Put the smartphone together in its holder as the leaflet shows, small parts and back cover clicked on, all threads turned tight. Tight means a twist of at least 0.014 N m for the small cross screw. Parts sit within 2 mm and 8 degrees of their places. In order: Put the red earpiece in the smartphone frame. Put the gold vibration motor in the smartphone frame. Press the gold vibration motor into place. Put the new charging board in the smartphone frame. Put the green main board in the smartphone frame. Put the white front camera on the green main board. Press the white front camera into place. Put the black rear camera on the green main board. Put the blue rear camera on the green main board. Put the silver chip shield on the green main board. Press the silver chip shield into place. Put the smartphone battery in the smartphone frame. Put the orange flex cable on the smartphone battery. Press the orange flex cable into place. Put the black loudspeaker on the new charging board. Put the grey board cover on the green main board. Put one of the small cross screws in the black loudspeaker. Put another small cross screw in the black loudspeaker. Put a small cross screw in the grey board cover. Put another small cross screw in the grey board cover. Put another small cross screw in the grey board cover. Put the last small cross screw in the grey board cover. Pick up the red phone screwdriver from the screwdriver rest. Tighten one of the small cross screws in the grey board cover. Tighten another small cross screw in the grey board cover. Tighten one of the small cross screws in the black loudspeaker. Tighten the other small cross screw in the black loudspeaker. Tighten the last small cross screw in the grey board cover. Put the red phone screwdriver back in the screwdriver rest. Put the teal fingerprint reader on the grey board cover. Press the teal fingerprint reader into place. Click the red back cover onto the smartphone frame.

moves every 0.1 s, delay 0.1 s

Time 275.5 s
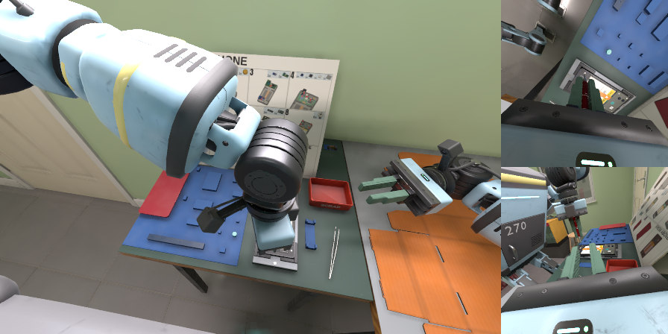C549 R556583303402500482482500598020e628572239 L504596285500600499460501592010e435511300 E509549

L500500500499440500500
L500500501500441500500e505485493
L500500501500441500500
L499499500500440500500e508483490
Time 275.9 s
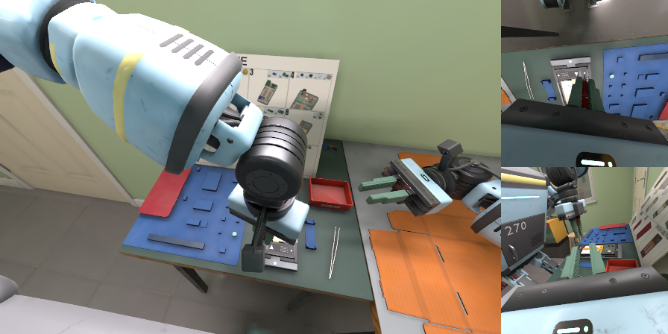C549 R556583303402500482482500598020e628572239 L504595285500600499407500537010e437506298 E509549

L499499500500453500500
L500499500500478500500
hold
hold
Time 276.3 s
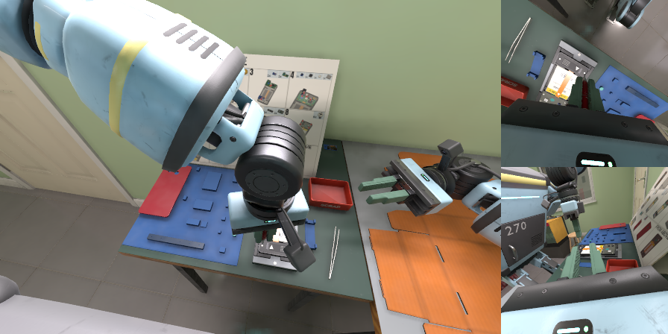C549 R556583303402500482482500598020e628572239 L504595285500600499401500484010e439501295 E509549

L500500500500500500500
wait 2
L500505500
L500508500500504500500e499513507
L500506500500525500500e494521511
